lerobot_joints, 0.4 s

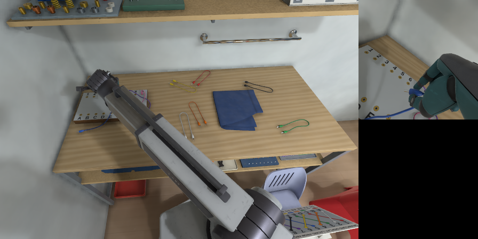R joints -41 96 150 -24 -57 44, 655 460 1019, 12 12 -99, 99 8 13, 0, tips 15 38 122, 16 62 122, 7 33 76, -8 30 68, -17 31 61. Torso joints 635. Base. Head -5 53. Camera 27 167 1606, 60 -5 -80, -8 -100 0
{"j1.pos": -40.9, "j2.pos": 96.0, "j3.pos": 150.0, "j4.pos": -24.0, "j5.pos": -57.3, "j6.pos": 44.2, "grip.pos": 0, "thumb_x.pos": 15.4, "thumb_y.pos": 38.4, "thumb_z.pos": 121.8, "index_x.pos": 16.2, "index_y.pos": 61.8, "index_z.pos": 122.2, "middle_x.pos": 6.9, "middle_y.pos": 32.8, "middle_z.pos": 75.9, "ring_x.pos": -7.9, "ring_y.pos": 29.8, "ring_z.pos": 68.0, "little_x.pos": -17.2, "little_y.pos": 30.6, "little_z.pos": 60.7, "t1.pos": 634.6, "forward.pos": 0.0, "left.pos": 0.0, "turn_left.pos": 0.0, "pan.pos": -4.6, "tilt.pos": 53.2}

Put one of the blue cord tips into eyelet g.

{"j1.pos": -41.9, "j2.pos": 96.5, "j3.pos": 169.0, "j4.pos": -28.9, "j5.pos": -62.7, "j6.pos": 32.4, "grip.pos": 0, "thumb_x.pos": 16.4, "thumb_y.pos": 44.6, "thumb_z.pos": 119.8, "index_x.pos": 16.9, "index_y.pos": 56.1, "index_z.pos": 120.9, "middle_x.pos": 6.9, "middle_y.pos": 32.8, "middle_z.pos": 76.4, "ring_x.pos": -8.1, "ring_y.pos": 30.0, "ring_z.pos": 66.8, "little_x.pos": -16.4, "little_y.pos": 30.7, "little_z.pos": 61.6, "t1.pos": 634.6, "forward.pos": 0.1, "left.pos": -0.2, "turn_left.pos": 0.0, "pan.pos": -4.7, "tilt.pos": 53.2}
